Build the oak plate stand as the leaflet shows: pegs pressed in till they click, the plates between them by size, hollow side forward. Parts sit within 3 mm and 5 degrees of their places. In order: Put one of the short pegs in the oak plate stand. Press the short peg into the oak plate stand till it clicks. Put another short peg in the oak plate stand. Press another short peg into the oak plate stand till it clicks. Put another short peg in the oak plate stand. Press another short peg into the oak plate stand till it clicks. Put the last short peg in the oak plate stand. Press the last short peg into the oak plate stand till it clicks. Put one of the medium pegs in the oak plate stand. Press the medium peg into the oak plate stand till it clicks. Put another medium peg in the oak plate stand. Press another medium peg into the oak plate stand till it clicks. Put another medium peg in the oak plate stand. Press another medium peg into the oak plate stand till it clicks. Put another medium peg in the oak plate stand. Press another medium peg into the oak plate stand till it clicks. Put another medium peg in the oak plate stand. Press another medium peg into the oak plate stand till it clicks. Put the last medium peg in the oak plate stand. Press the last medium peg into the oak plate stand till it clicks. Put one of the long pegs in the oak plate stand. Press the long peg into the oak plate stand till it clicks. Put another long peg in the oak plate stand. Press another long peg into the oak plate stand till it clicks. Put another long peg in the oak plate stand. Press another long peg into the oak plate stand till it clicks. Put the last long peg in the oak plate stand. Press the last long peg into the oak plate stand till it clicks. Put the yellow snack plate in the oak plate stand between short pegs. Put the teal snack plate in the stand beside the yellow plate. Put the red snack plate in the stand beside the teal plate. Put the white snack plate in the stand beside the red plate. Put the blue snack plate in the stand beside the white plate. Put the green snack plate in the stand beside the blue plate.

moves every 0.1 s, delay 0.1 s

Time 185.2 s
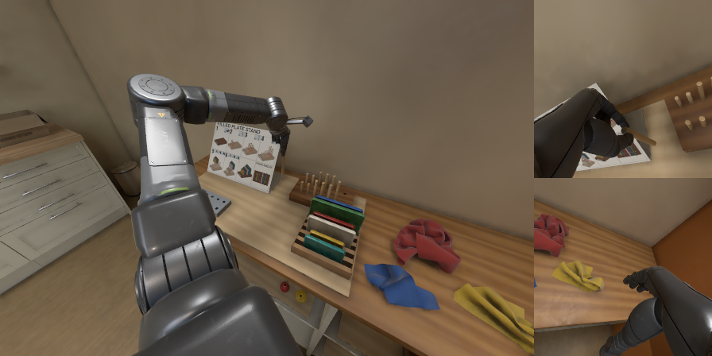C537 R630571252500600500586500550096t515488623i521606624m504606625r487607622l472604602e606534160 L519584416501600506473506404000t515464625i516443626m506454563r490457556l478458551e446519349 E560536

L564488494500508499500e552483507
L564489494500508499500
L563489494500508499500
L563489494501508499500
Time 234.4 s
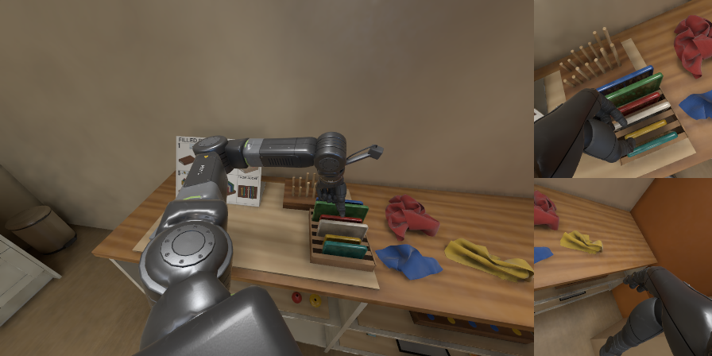C537 R630572252500600500586500550096t515488623i521606624m504606625r487607622l472604602e605534160 L554599343519590461486464408011t515472625i515436626m507456574r490460566l479461560e468556362 E560536

L516509477511508516500e554475499
L513504484514507517500e554469495
L510499491517505515500e549466490
L506496497519503514500e544465487
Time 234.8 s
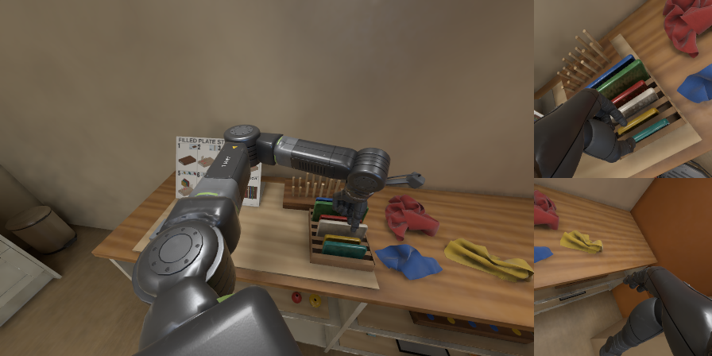C537 R630572252500600500586500550096t515488623i521606624m504606625r487607622l472604602e605534161 L559602336496597475483474405011t515472625i515436626m507456574r490460566l479461560e488545360 E560536

L503491503520502512500e537464485
L501489507519501511500e531467484
L500487509516500508500e523471485
L500489508513500506500e517476487
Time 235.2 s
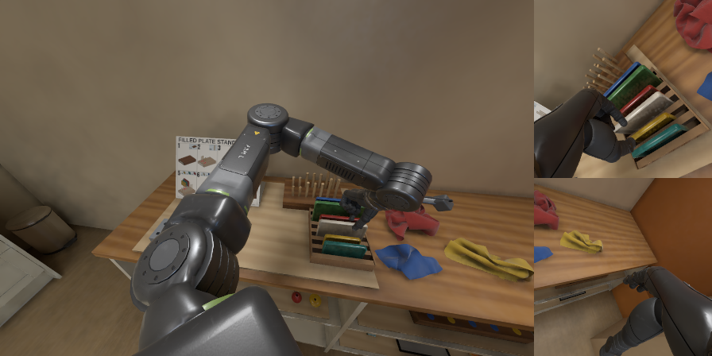C537 R630572252500600500586500550096t515488623i521606624m504606625r487607622l472604602e605534161 L560599339480598500483496401011t515472625i515436626m507456574r490460566l479461560e500533354 E560536

L499491507510500504500e511484491
L499494504e507492494
L499497501502500501500
hold
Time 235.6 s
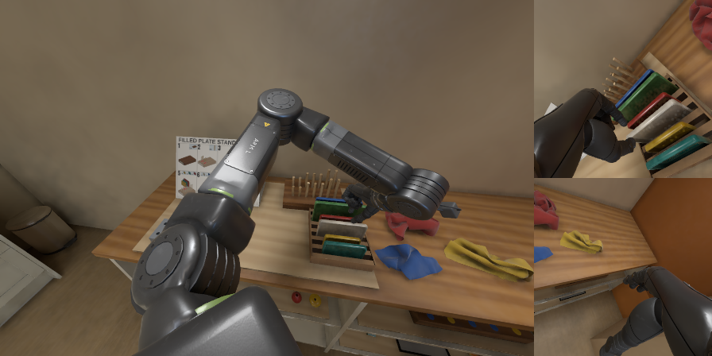C537 R630572252500600500586500550096t515488623i521606624m504606625r487607622l472604602e605534161 L560597342476596511483507402011t515472625i515436626m507456574r490460566l479461560e503528352 E560536

hold
hold
L498509500
L498518500
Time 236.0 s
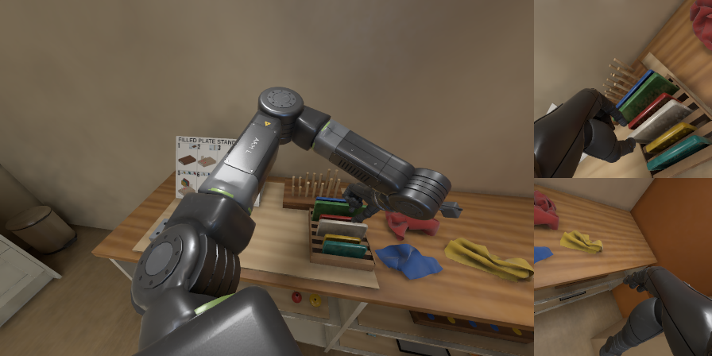C537 R630571252500600500586500550096t515488623i521606624m504606625r487607622l472604602e605534161 L560597342476596511483507402011t515472625i515436626m507456574r490460566l479461560e504528352 E560536

L498526500
L499524499
L499516499
hold
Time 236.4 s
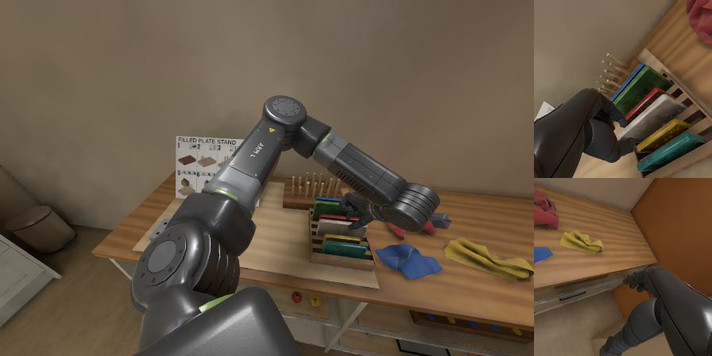C537 R630571252500600500586500550096t515488623i521606624m504606625r487607622l472604602e605534160 L560606341475596511483507402011t515472625i515436626m507456574r490460566l479461560e506533352 E560536

hold
hold
hold
L499507501
L498515501
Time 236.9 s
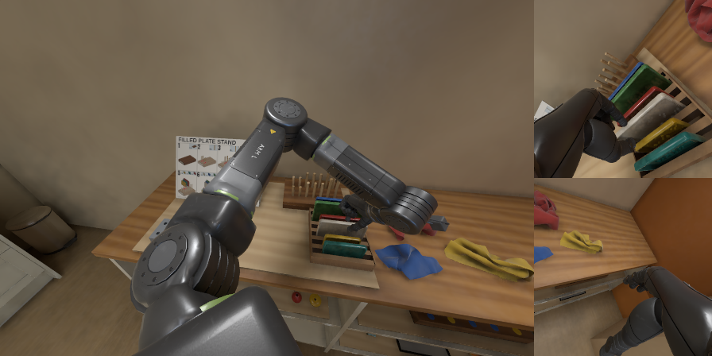C537 R630571252500600500586500550096t515488623i521606624m504606625r487607622l472604602e605534161 L560607342476596511483507402011t515472625i515436626m507456574r490460566l479461560e506534352 E560536

L498523500
L499525499e509511498
L499527499
L499526500
